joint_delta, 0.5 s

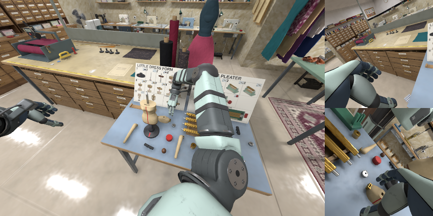R joints 125 44 -2 67 20 -82 -166, 422 -459 75, 0 0 -100, -41 91 0, 63, tips 12 1 105, 20 77 106, 6 78 105, -9 34 56. L joints 167 10 25 111 7 -10 20, 521 38 339, 12 -43 -89, -99 -1 -13, 58, tips 13 -4 104, 18 -75 105, 3 -75 106, -11 -75 102. Torso joints 733. Base. Head -44 46. Camera 112 -58 618, 50 -48 -72, -69 -72 0

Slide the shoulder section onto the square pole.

R462472570541485558537501t500499500i500500500m500500500r500501500 L500499500499500500500499t500500500i500500500m500500500r500500500 B500500500
